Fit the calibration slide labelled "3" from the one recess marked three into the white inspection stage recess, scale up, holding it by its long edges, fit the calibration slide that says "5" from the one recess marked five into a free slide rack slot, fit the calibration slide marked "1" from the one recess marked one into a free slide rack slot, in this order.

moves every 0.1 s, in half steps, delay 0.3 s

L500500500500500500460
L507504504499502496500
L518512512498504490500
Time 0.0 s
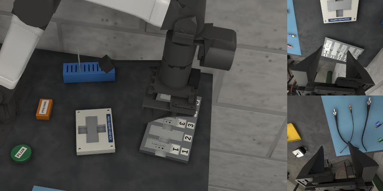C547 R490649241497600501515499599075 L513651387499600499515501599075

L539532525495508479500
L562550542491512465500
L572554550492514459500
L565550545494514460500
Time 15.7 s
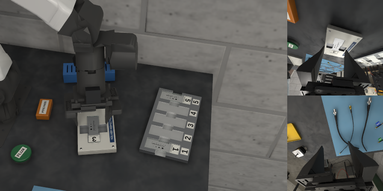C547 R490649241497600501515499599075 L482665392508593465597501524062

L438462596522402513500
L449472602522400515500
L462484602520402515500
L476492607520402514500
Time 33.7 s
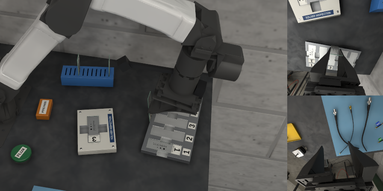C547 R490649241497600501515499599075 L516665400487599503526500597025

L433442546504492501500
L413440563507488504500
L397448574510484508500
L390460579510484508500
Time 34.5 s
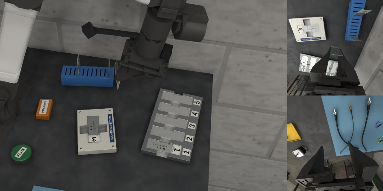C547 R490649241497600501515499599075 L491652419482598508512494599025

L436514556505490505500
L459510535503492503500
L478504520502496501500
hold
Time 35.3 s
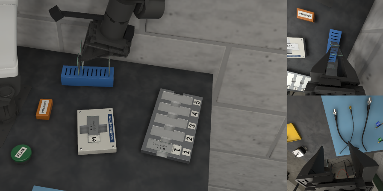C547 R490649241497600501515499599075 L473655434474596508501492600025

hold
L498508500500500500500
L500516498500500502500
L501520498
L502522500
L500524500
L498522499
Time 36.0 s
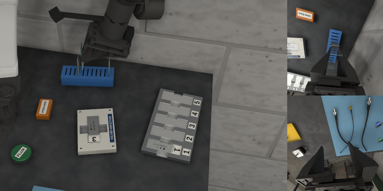C547 R490649241497600501515499599075 L474656433474596508501491600025

L500518498
hold
L500510500
hold
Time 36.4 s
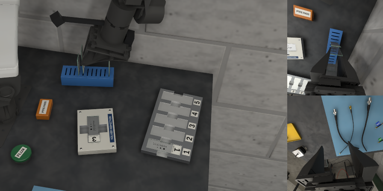C547 R490649241497600501515499599075 L474659433474596508501491600025

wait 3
L500506498
L499504496501500498500
L500504494
L499504490
L501506487
L499506488500498498500
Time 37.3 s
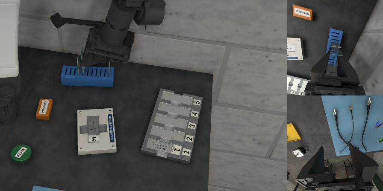C547 R490649241497600501515499599075 L474659433474596509501491600025

L500510494498498500500
L500514498497500503500
hold
L501514496
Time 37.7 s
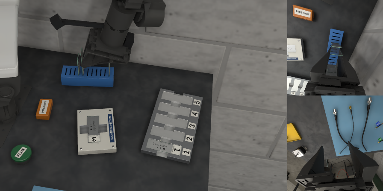C547 R490649241497600501515499599075 L474659433474596510501490600025

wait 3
L502508500500500502500
L504504501503498503500
L501502498503498505500
L499502494
L498502492502500501500
L500504494502500500500
L498510499500500500500
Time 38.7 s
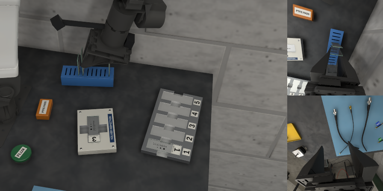C547 R490649241497600501515499599075 L474659432473596511501489599025

L497512503499500502500
L497510503
hold
hold
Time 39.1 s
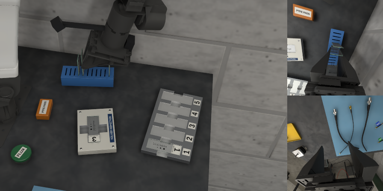C547 R490649241497600501515499599075 L474660432473596511501489599025

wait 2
L502508501496500501500
L505508503492500500500
L505506505487500499500
L503506505487498497500
L501512504489498499500
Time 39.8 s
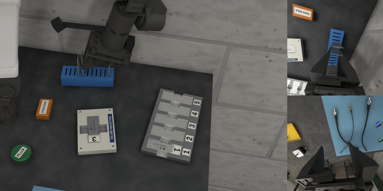C547 R490649241497600501515499599075 L474661432472596510501490599025

L501518504491500498500
L500524502494500500500
L499528502
L498526500
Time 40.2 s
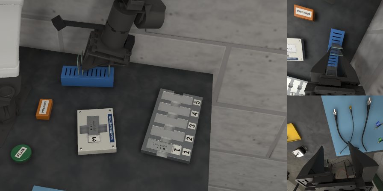C547 R490649241497600501515499599075 L474662433473596504500496600025

L500520500
L500514500
hold
hold
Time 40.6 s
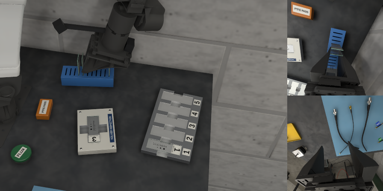C547 R490649241497600501515499599075 L474665433473596502500498600025

hold
hold
L500500500500500500500
hold
hold
hold
L500502500500500500515
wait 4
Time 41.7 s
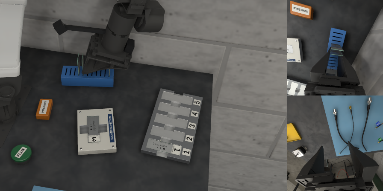C547 R490649241497600501515499599075 L474665433473596502500497600040

hold
L502494501500500498500
L505484503499500496500
L505464503
L507444504501500496497
L512424499502500491497
L521416493503502487500
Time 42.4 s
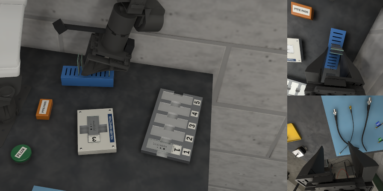C547 R490649241497600501515499599075 L474664433473596502500498600040

L543426483507504478500
L573442469510508465500
L601464450509510452500
L616480436507512445497
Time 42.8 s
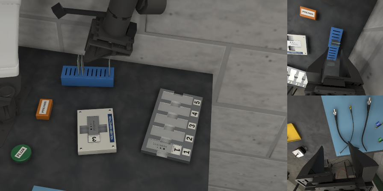C547 R490649241497600501515499599075 L478651432479598504501496600037

L620494422503514439497
L618502412501514438500
L606514399495516439500
L594524391490516443500
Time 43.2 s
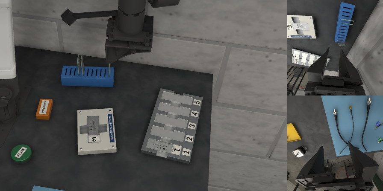C547 R490649241497600501515499599075 L497647422511599509506490599034

L582534384486518446500
L571540381483518449500
L558544380479520452500
L545546385478520456500
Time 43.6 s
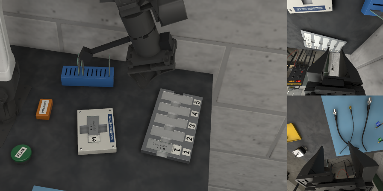C547 R490649241497600501515499599075 L516652403546589502513491599034

L528548406481516468500
L515546430486512479500
L506540459491506490500
L499532480
